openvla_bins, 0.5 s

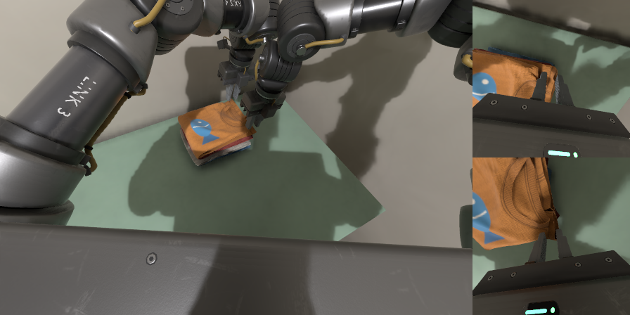R 53 -107 561, -20 47 86, 88 -31 37, 21. L -15 -218 628, -20 47 86, 88 -31 37, 18. Base. Camera 528, 0 -51 -86

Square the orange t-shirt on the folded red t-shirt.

121 111 94 132 134 125 58 121 112 93 131 134 124 55 128 128 128
